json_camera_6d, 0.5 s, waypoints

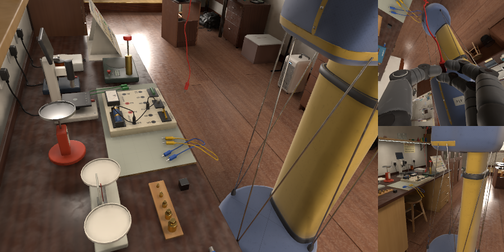R 63 -498 818, 49 76 42, 52 -64 57, 0, tips 0 -10 160, 15 17 160, -15 0 158. Base. Camera 1431, 9 -80 -59
{"arm": {"position": [0.063, -0.498, 0.818], "rotation": [-0.702, 0.063, 0.709, 0.516, -0.642, 0.568], "gripper": 0.000, "thumb": [0.000, -0.010, 0.160], "index": [0.015, 0.017, 0.160], "middle": [-0.015, 0.000, 0.158]}, "base": [0.000, 0.000, 0.000]}

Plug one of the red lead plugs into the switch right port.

{"arm": {"position": [0.001, -0.467, 0.713], "rotation": [-0.594, 0.018, 0.804, 0.651, -0.577, 0.494], "gripper": 0.000, "thumb": [0.000, 0.006, 0.149], "index": [0.015, 0.000, 0.151], "middle": [-0.015, -0.008, 0.152]}, "base": [0.000, 0.000, 0.000]}
